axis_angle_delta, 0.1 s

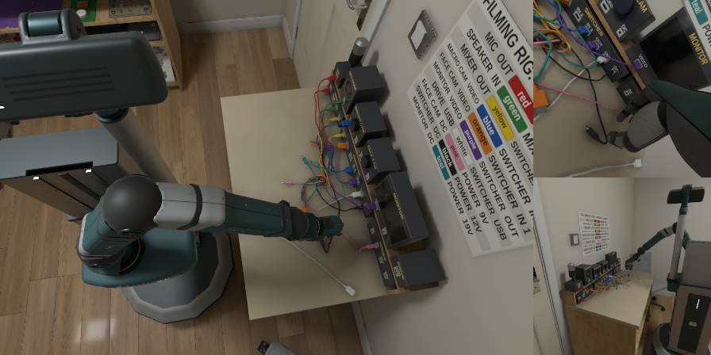R 112 591 87, 19 6 -98, -14 99 4, 11, tips 15 29 124, 15 65 126, 7 43 74. Base. Camera 260 352 996, -37 10 -92, 17 98 4

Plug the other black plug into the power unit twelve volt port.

position: -0.4 0.1 -1.8; rotation: -0.28 -0.55 0.79 5.6; gripper: 1.0; thumb: 0.0 0.1 0.0; index: 0.0 0.0 0.0; middle: 0.0 0.0 0.0
